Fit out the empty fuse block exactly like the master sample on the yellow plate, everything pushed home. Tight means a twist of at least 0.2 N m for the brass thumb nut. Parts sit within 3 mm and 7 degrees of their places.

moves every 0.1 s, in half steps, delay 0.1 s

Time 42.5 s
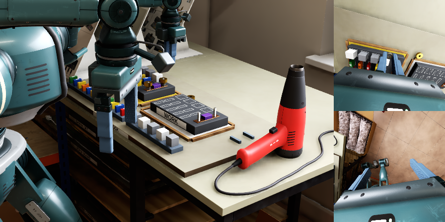C523 R481601461501600500474500403110e408546444 L508650699500600501558500419015e434594690

L542502398
L542500398
L541500401
L542500398500500500500
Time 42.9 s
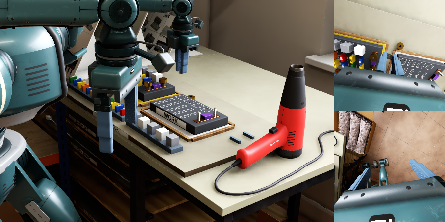C523 R481601461501600500474500403110e408546444 L517650676500600500558500419015e444595689

L542500398
L542500398
L540500399
L540500399
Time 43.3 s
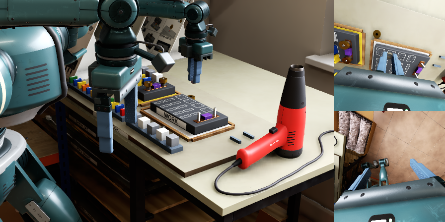C523 R481601461501600500474500403110e408546444 L526650653500600500558500419015e459597685

Re500500500 L543500400e578506463
L543500400e578502459
L539500406
L529512425
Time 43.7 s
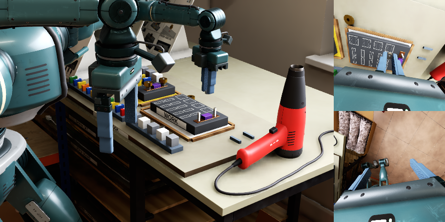C523 R481602461501600500474500403110e408546444 L535650631500600500558500419015e476599676

L522522446
L513526472
L505522490
L500512500
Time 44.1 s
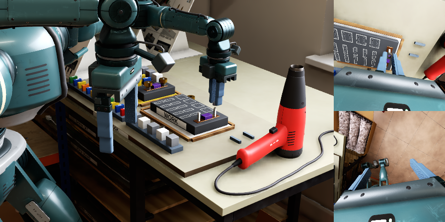C523 R481601461501600500474500403110e408546444 L538655624500600500558500419015e481600671

hold
hold
hold
L500500500502500499500
hold
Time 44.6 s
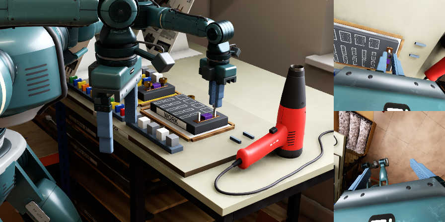C523 R481601461501600500474500403110e408546444 L538655624500600500558500419015e481601672

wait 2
L500502500
L500506500
L500508500
L500510500
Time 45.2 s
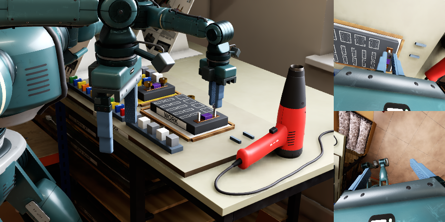C523 R481601461501600500474500403110e408546444 L538656624500600500558500419015e481601671

L500510500
L500510500
L500512500
L500512500
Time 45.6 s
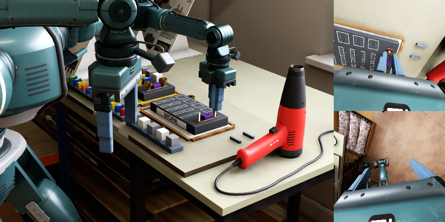C523 R481601461501600500474500403110e408546444 L538658624500600500558500419015e481601671

L500510500
L500510500
L500512500
L500510500
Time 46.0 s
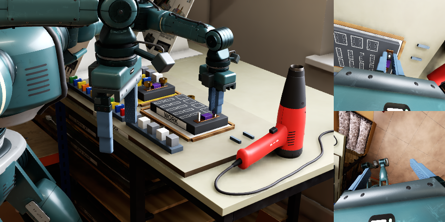C523 R481601461501600500474500403110e408546444 L538661624500600500558500419015e481602671

L500510500
L500510500
L500508500
hold
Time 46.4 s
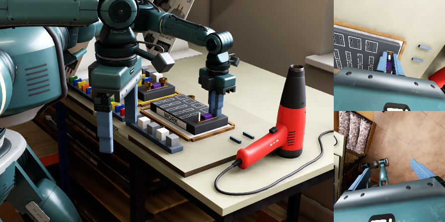C523 R481601461501600500474500403110e408546444 L538663624500600500558500419015e481603671

hold
L500500500
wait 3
L500500500500500500510
L500500500500500500507
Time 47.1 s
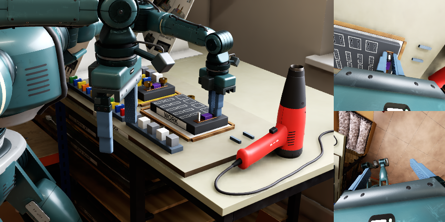C523 R481601461501600500474500403110e408546444 L538663624500600500558500419015e481603671

hold
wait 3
R500498500
R500490500e500490500 L500492500e500490500
R500478500e500478500 L500478500e500476500
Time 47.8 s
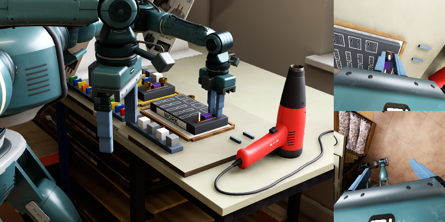C523 R481601461501600500474500403110e408546444 L538663624500600500558500419022e481603671

R500466500e500466500 L500466500e500466500
R500458500e500460500 L500456500e500462500
R500448500e499454503 L500446500e500456500
R500452500e499456503 L500452500e500456500
